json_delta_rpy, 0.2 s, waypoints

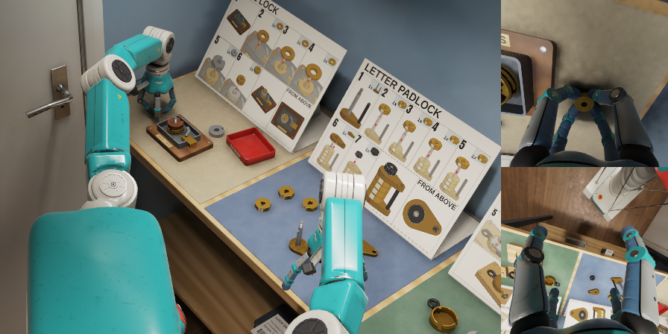R 419 -21 1090, 0 0 -100, 0 100 0, 126, tips 0 -73 123, 72 0 123, 0 72 123, -72 0 123. L 219 826 866, -1 0 -100, -100 10 1, 20, tips 0 16 122, 17 0 121, 0 -17 122, -17 0 122. Base. Camera -7 -976 2215, 20 74 -65, 98 -21 7

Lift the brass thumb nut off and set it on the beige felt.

{"right": {"position": {"x": -0.3, "y": -0.1, "z": 0.0}}, "left": {"position": {"x": 0.1, "y": 0.3, "z": -1.2}, "rotation": {"roll": 0.1, "pitch": 0.0, "yaw": 0.1}, "grip": 0.04, "thumb": {"thumb_x": 0.0, "thumb_y": -10.0, "thumb_z": -5.0}, "index": {"index_x": -15.0, "index_y": 0.0, "index_z": -8.0}, "middle": {"middle_x": 0.0, "middle_y": 16.0, "middle_z": -8.0}, "ring": {"ring_x": 15.0, "ring_y": 0.0, "ring_z": -7.0}}, "base": {"forward": 0.1, "left": 0.0, "turn_left": 0.0}}
